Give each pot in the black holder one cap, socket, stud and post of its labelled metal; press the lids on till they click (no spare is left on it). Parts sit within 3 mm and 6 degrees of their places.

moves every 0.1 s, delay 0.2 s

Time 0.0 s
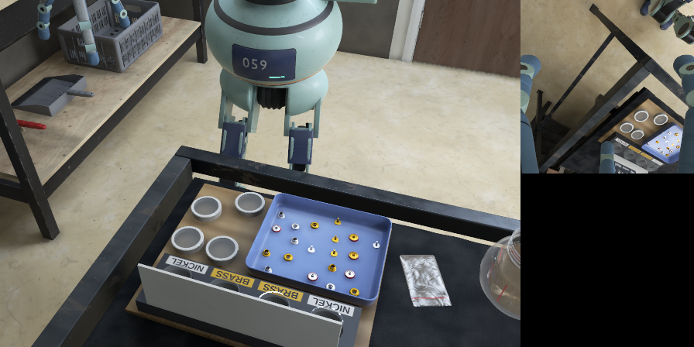C541 R426602461500600500598500482142t500418647i571541647m429541647e481482498

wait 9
R501500499500501500500t500501500i499500500m501500500
R508499493500506500500t500512500i490494500m510494500
R517498486500512500500
R526498480500520500500t500510499i491495499m509495499
R532497475500527500500t500507499i491495499m509495499
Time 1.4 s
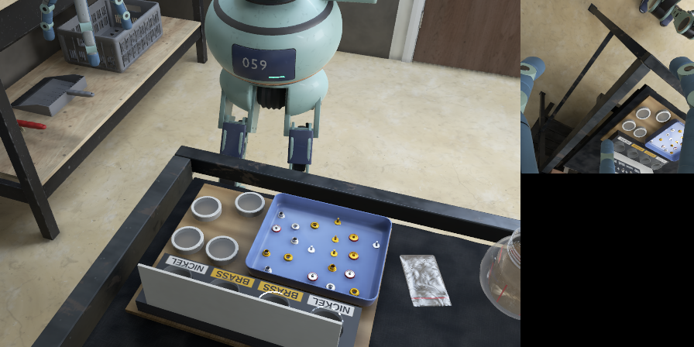C541 R430601458500600501596500473127t500428647i562536647m438536647e483482498

R533497474500531500500t500506500i490495500m510495500
R532498475499533500500t500505500i490494500m510494500
R531498476499534499500t500506500i489494500m511494500
R530498476499534499500t500507500i490494500m510494500
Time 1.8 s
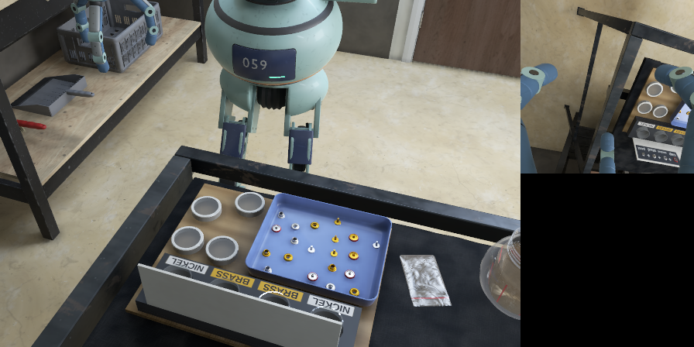C541 R444600446499600501575501434105t500436647i551530647m449530647e489481496

R530498475500534499500t500508500i490494499m510494499
R531498474500534499500t500509500i490494495m510494495
R533498474499532499500t500509500i490494491m510494491
R532499475499529500500t500509500i488493488m512493488
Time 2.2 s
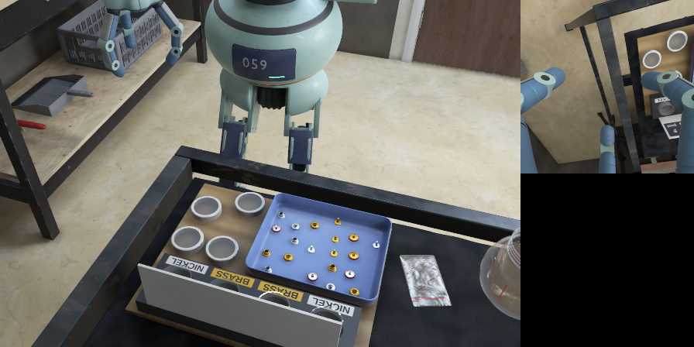C541 R457599435500600501533501406079t500446646i538522645m462522645e492481493

R526499479500522500500t500512495i490494491m510494491
R519499485500514499500t500512492i490494495m510494495
R510500492499507499500t500512489i491495498m509495498
Rt500512490i490494499m510494499
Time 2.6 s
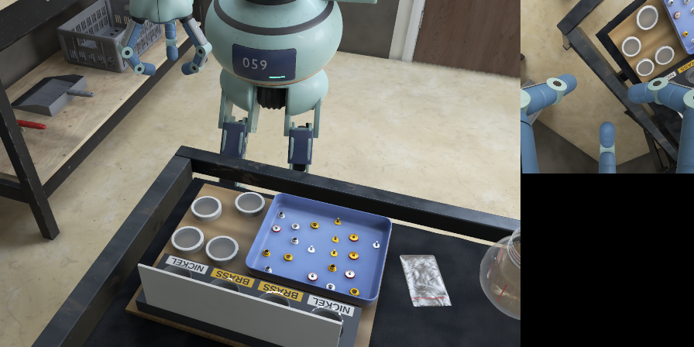C541 R469599426499600501500501400048t500461642i525514633m475514633e495482490

Rt500509494i495497500m505497500
Rt500507498i496498500m504498500
Rt500505500i498499500m502499500
Rt500504500
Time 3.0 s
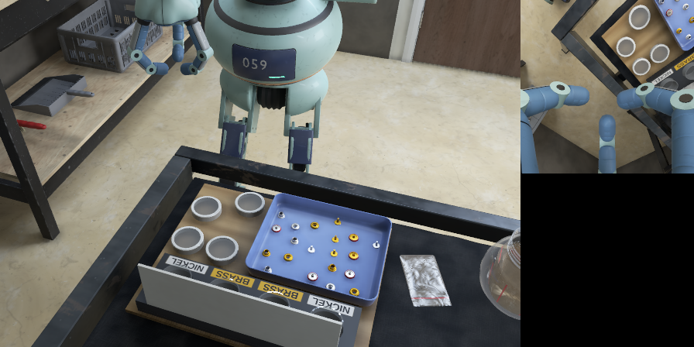C541 R470599426500600500498500400027t500473633i517510633m483510633e496483490

Rt500507500 B501502500
Rt500505498i496498498m504498498 B503507500
Rt500510494i487493491m513493491 B505512500
Rt500502499i497498498m503498498 B506516500
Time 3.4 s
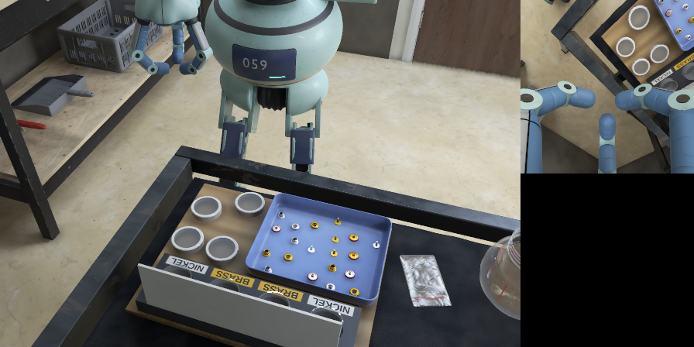C541 R470599425500600500498500400019t500480632i515509632m485509632e497482489

Rt500500502i504502503m496502503 B508521500
B509525500
B511528500
Rm498501501 B512531500
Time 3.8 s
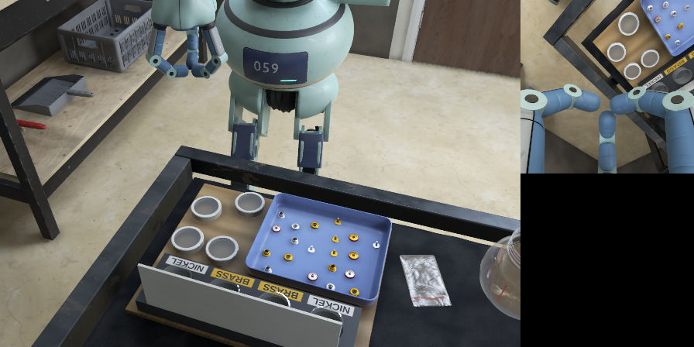C541 R479599420500600500498500400015t500483632i513508632m487508632e505482485

B513533500
B514535500
B514536500
B514537500
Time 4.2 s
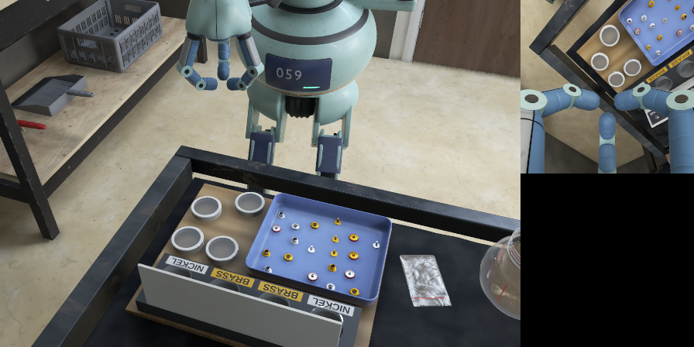C541 R492599412500600500498500400018t500483632i514508633m485508633e518482476

B514537500
B514536500
B513534500
B513532500
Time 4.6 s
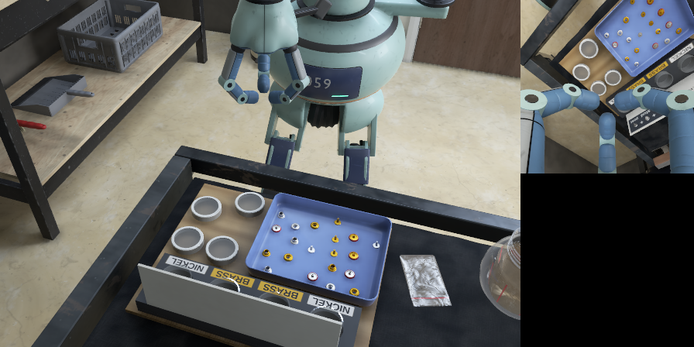C541 R507599403500600500498500400018t500483632i514508633m485508633e533482468

B512530500
B510527500
B509524500
B507519500
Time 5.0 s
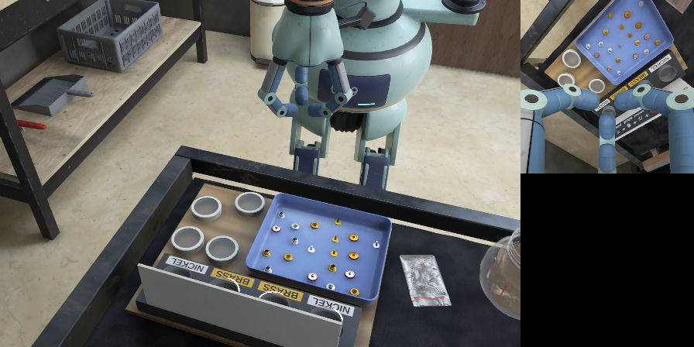C541 R519599396500600500498500400018t500483632i514508633m485508633e545482460

B506514500
B504510500
B502505500
hold
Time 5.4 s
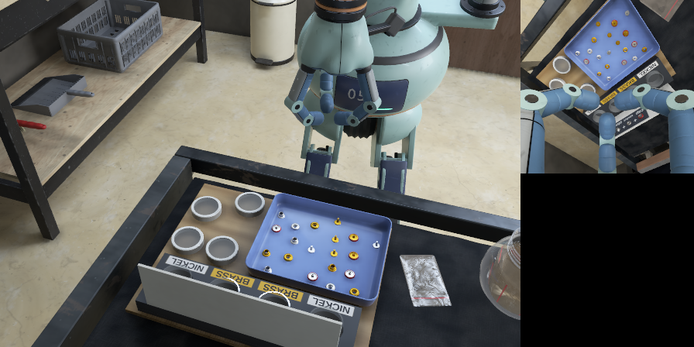C541 R526599392500600500498500400018t500483632i514508633m485508633e552482457

hold
hold
hold
hold
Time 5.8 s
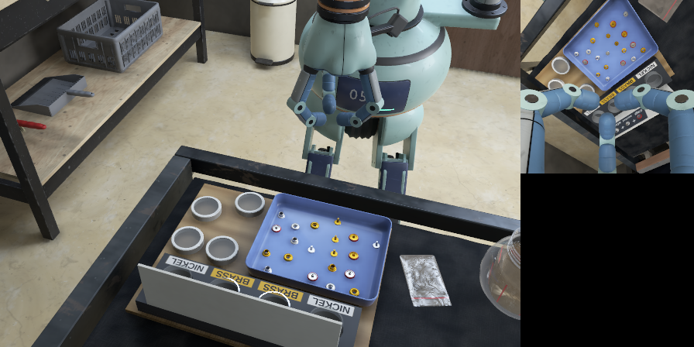C541 R526599392500600500498500400018t500483632i514508633m485508633e552482456

R500502500
R500507501e500507500
R500513501e501514502
R500518502e501521502
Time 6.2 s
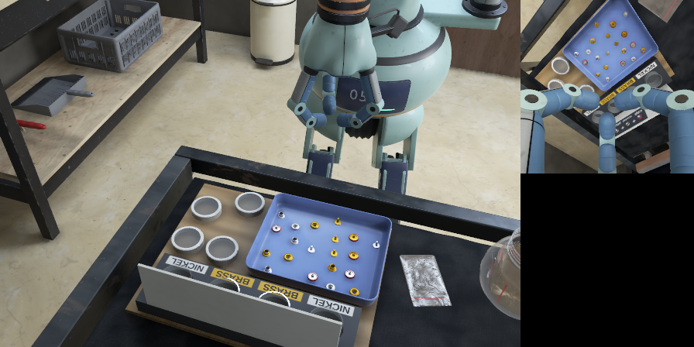C541 R526600392500600500498500400018t500483632i514508633m485508633e552483456

R500520501500500500500e501523501
R500525500e500524499
R500524499e500523499
R500520499e500521500
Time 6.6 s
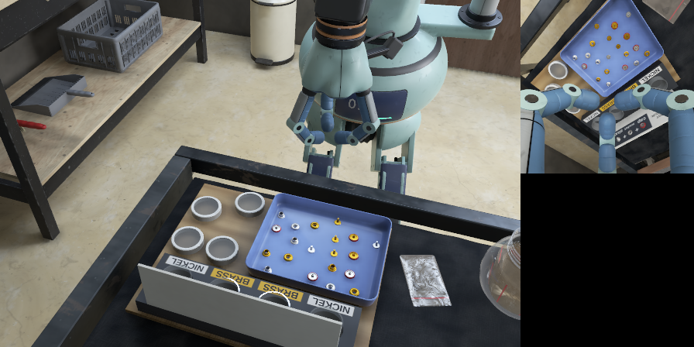C541 R526610393500600500498500400018t500483632i514508633m485508633e552493456

R500519499e500520500
R500518499e501519501
R500519499e501520501
R500520500e500520500
